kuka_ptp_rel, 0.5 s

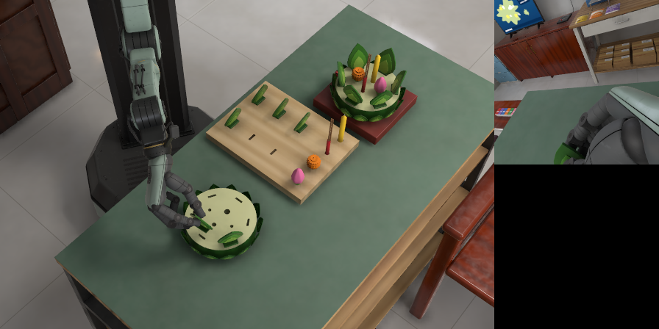R joints 5 12 102 7 -64 73, 730 9 131, 53 62 -58, 57 -77 -29, 2, tips 20 43 148, 30 64 150, 8 65 149, -14 51 68. Torso joints 680. Base. Camera 1549 -83 1480, -56 15 -81, 27 96 -1

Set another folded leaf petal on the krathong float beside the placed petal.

PTP_REL {A1 0.02, A2 0.33, A3 -2.80, A4 -1.53, A5 2.86, A6 1.92}
GRIP(0.0)
